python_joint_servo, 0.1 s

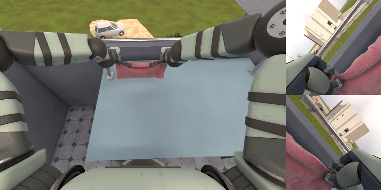R joints 136 4 27 102 27 18 1, 620 -104 1040, 29 0 -96, 96 1 29, 0, tips 13 29 104, 18 42 105, 4 40 105, -10 38 100. L joints 124 24 51 102 47 27 -15, 617 127 1040, 29 1 -96, -96 -1 -29, 0, tips 13 -27 104, 18 -39 104, 3 -39 106, -9 -35 100. Torso joints 756. Base. Head 0 57. Camera 125 1 1475, 54 0 -84, 0 -100 0
right.servo_j([2.381, 0.073, 0.475, 1.777, 0.479, 0.317, 0.020])
right.gripper.move(0.000)
right.move_thumb(0.013, 0.029, 0.104)
right.move_index(0.018, 0.042, 0.105)
right.move_middle(0.004, 0.040, 0.105)
right.move_ring(-0.010, 0.038, 0.100)
left.servo_j([2.166, 0.414, 0.898, 1.777, 0.826, 0.473, -0.269])
left.gripper.move(0.000)
left.move_thumb(0.013, -0.027, 0.104)
left.move_index(0.018, -0.039, 0.104)
left.move_middle(0.003, -0.039, 0.106)
left.move_ring(-0.009, -0.035, 0.100)
torso.move(0.756)
base.move(0.000, 0.000, 0.000)
head.move(0.000, 1.000)

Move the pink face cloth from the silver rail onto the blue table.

right.servo_j([2.315, 0.062, 0.456, 1.738, 0.456, 0.351, 0.010])
right.move_thumb(0.018, 0.065, 0.084)
right.move_index(0.014, 0.017, 0.091)
right.move_middle(0.004, 0.029, 0.099)
right.move_ring(-0.010, 0.039, 0.100)
left.servo_j([2.109, 0.400, 0.880, 1.739, 0.779, 0.507, -0.296])
left.move_thumb(0.018, -0.063, 0.084)
left.move_index(0.015, -0.017, 0.091)
left.move_middle(0.005, -0.026, 0.098)
left.move_ring(-0.009, -0.034, 0.100)
